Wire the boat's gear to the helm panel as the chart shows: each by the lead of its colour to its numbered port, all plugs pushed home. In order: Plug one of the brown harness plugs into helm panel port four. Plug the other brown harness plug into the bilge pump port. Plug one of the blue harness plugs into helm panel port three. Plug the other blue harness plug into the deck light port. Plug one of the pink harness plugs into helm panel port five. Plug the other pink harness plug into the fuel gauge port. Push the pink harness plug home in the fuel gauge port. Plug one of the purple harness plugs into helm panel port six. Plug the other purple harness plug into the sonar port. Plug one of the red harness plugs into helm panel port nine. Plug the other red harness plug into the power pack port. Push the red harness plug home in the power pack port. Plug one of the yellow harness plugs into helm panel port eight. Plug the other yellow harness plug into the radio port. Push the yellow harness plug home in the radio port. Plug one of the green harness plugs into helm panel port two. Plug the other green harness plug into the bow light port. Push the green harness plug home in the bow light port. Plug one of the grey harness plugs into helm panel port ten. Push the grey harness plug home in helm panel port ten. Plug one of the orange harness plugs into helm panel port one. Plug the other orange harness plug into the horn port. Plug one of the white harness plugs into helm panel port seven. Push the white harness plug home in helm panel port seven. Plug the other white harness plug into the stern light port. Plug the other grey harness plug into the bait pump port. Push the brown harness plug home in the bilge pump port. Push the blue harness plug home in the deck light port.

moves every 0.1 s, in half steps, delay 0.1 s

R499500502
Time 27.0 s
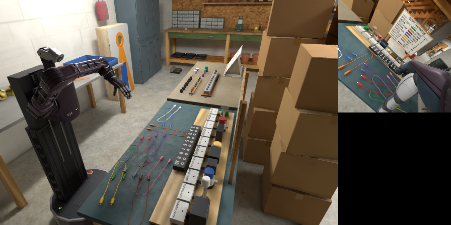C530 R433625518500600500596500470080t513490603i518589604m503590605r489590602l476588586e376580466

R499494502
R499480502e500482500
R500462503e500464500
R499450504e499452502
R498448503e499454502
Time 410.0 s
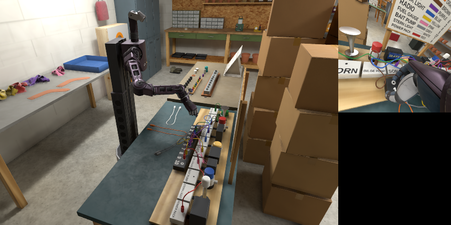C530 R539682553515598512556501417018t513518604i513561605m505536562r492534555l482533550e451630562

R440504440477496533500
R440506440478496531500
R440504440476496530500
R439506441476494530500
R438506439476496530500
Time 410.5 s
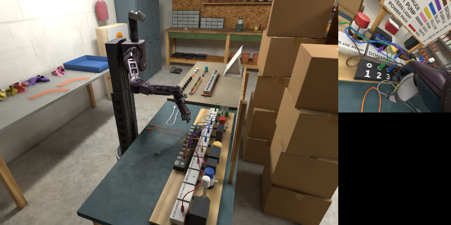C530 R523684536487599492560501420018t513518604i513561605m505536562r492534555l482533550e447625559

R436506438476496530500
R433506435476496530500
R430508433475496529500
R429516430475496529500
R431526431476496527500
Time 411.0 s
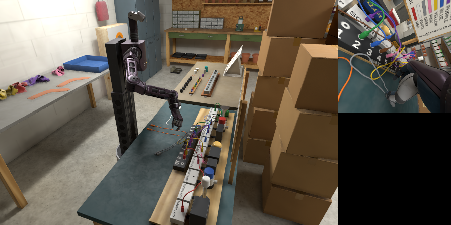C530 R505686519463588471563500422018t513518604i513561605m505536562r492534555l482533550e442623557

R440538440481496523500
R450546452484498518500
R464548467489498512500
R475542477493498507500
R485524490
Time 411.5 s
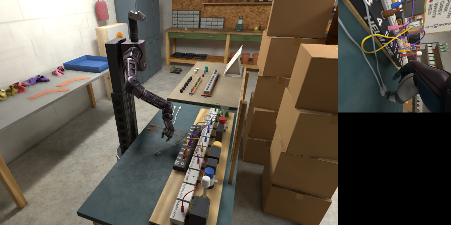C530 R491696505450576459564501424018t513518604i513561605m505536562r492534555l482533550e442628559

R494508498
hold
hold
R489514492
R478530482e507510505
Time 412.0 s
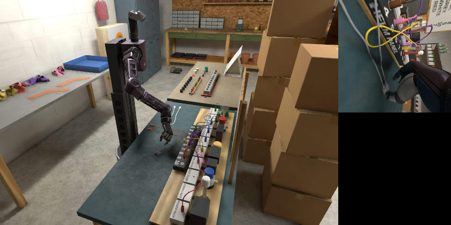C530 R490698504450576458565500424018t513518604i513561605m505536562r492534555l482533550e442629560

R475538480
R480534483
R486532492
R492524497
hold
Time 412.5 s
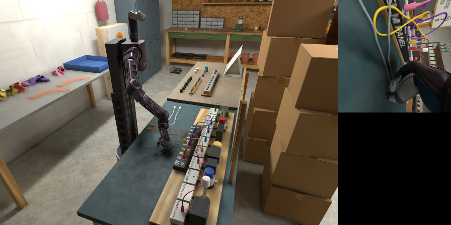C530 R485707499450576458565500424018t513518604i513561605m505536562r492534555l482533550e444633562

R499502502
R497498508
R492498514
R487498518
R485500521
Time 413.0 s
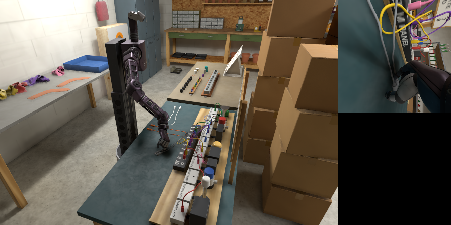C530 R484708501450576458565500424018t513518604i513561605m505536562r492534555l482533550e442632561

R483498524
R481498526
R483498524
R484498523
R488498516
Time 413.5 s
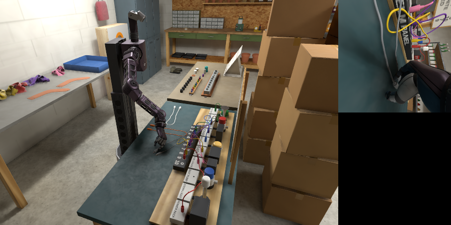C530 R480708506450576457565500424018t512518604i513561605m505536562r492534555l482533550e437630560

R492498511
R498484503
R504472498500496500500
R506470495500484500500
R505478496500474500500
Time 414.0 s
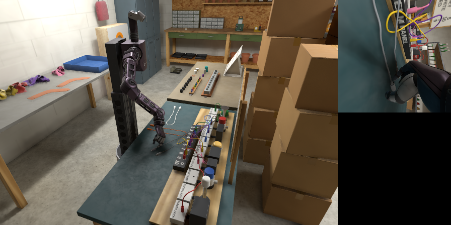C530 R479705507451576457566500425018t512518604i513561605m505536562r492534555l482533550e435626558

R501482496500468500500
R501486496500464500500
R502486497500464500500
R502486497500466500500
R502486497500470500500
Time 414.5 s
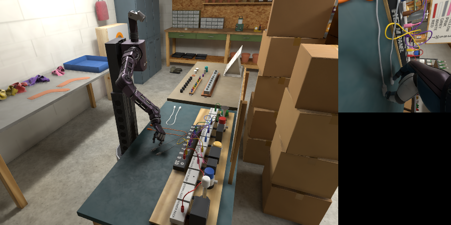C530 R480701505466575444585500448018t512518604i513561605m505536562r492534555l482533550e429618555

R502488497500474500500
R502490497501478498500
R502492497500484500500
R501494498500490500500
hold
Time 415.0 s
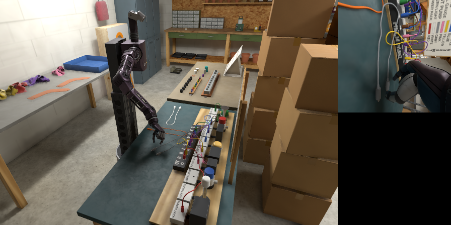C530 R481699504477576439594500465018t512518604i513561605m505536562r492534555l482533550e427614555

hold
hold
R497504500500510500500t500502500i500497500
R495510497500520500500t501508499i501491499m500500498r500500499l500500499
R495514494500528500500t500503500i500496500m500501500r499500500l500500499
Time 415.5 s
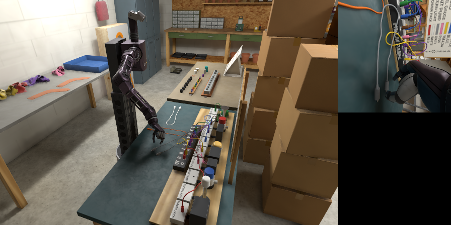C530 R481699504475576439593500463016t513519604i513560605m505536562r492534555l482533550e428615555

R495514494498532499500t500499500i500502500r500500501l501500500
R495512494498534499500m500500501r500500501l500500501
R496512495500534500500
R495512497500530500500
R495512497499528502500
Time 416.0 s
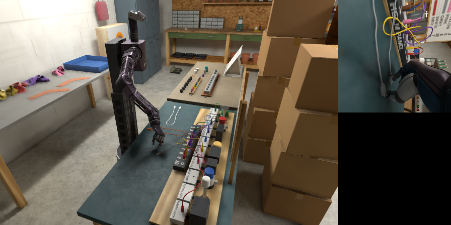C530 R479703502460576449578500438016t513519604i513560605m505536562r492534555l482533550e432623557

R495514494499522502500
R492516494500516500500t500504500i500496500
R492518494
R492518497i500495500
R497514500t500503500i500495500
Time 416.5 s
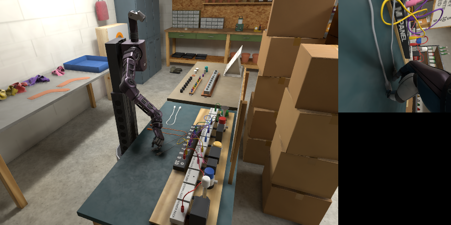C530 R477707500453576455569500427011t513523604i513557605m505536562r492534556l482533550e435628559

Rt500503500i500495500
Ri500495500
Rt500503501i501494500
R499498502i501494500
Rt500504500i501493500
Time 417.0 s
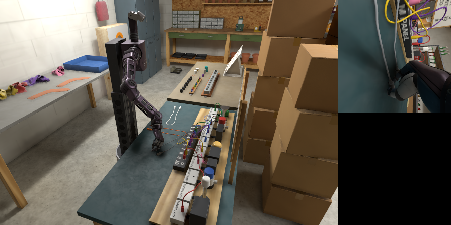C530 R477708500453576455569500428005t513526605i513551606m505536562r492534556l482533550e436629559

Rt500504498i500495498
Rt501511496i502490495m500500498r500500498l500500498
Rt501513496i502488495m500500497l501500498
Rt501508498i501493497r500500497
R500496503m500500497l501500498
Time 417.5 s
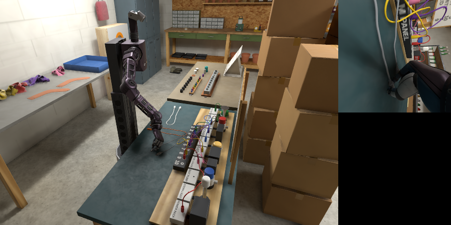C530 R476708500453576455569500428003t513527604i513549605m505536560r492534554l482533549e435629559

R500480503r500500498
R500460500m500500497r500500498l500500498
R500436500
R499418502m500500497r500500498l500500498
R500408503t501508498i501492498
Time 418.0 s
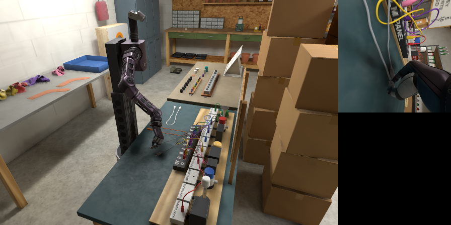C530 R476699500453576455569499428003t513527604i513549605m505537556r492533551l482533546e432620556

R500412503t501510497i502490497m500500498r500501498l500501498
R499442502t501511497i502488496m500501498
Rt501513496i502487495r500501498
Rt501511497i501489496l500501499
R502500501t501507498i501493498r499501499
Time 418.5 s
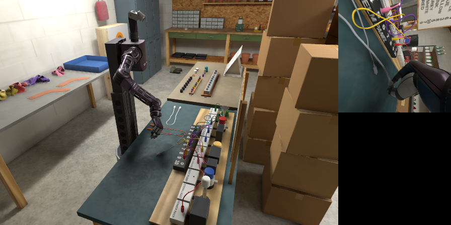C530 R476685500453576455569500428003t513527604i513548605m506538553r492534548l482534544e428611554

hold
hold
Rm500500501r500501500
R503498502
hold
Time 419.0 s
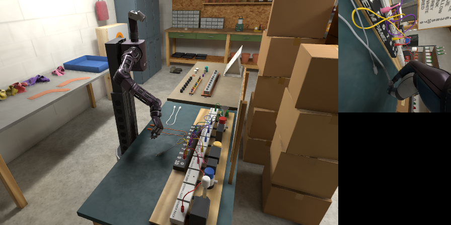C530 R476685500453576455569500428003t513527604i513549606m506538554r491535548l482535543e429611554

hold
hold
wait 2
B499498501
B497494505
B494486510
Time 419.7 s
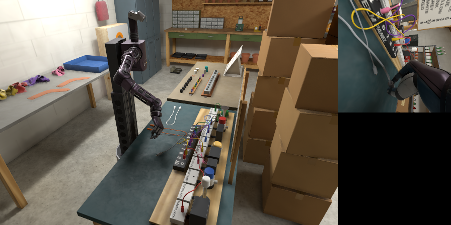C530 R477685500453576454569500428003t513527604i513549606m506538554r491536548l482535543e429611553

B490478516
B487471521
B484465526
B481458530
B478452535
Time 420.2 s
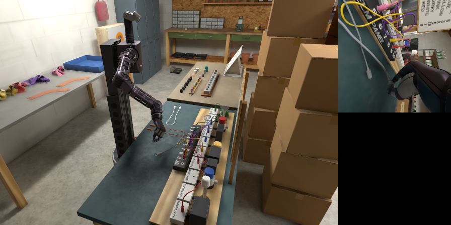C530 R481685490457576451575500434003t513527604i513549606m506538554r491536548l482535543e429611540

B477448538
B476444541
B475441543
B473438545
B473436546
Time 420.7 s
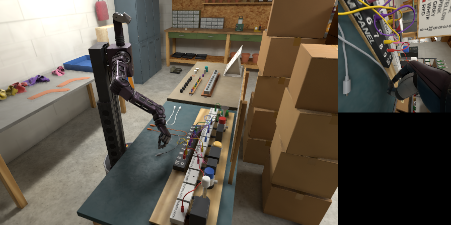C530 R491685474464576445584500445003t513527604i513549606m506538554r491536548l482535543e432611515

B473437546
B473437546
B474440544
B475442542
B476446539
